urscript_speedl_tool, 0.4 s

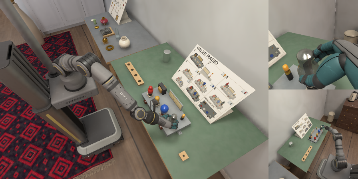R 171 701 307, 60 63 49, 61 3 -79, 34, tips 14 16 104, 21 61 105, 6 64 105. Base. Camera 835, -4 81 59, 100 5 0

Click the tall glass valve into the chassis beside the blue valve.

speedl(in_tool([-0.013, -0.002, 0.011, 0.03, 0.01, -0.01]), a=5)
rq_move(194)
set_thumb([0.000, 0.000, 0.000])
set_index([0.000, 0.000, 0.000])
set_middle([0.000, 0.000, 0.000])
set_base([0.000, 0.000, 0.000])
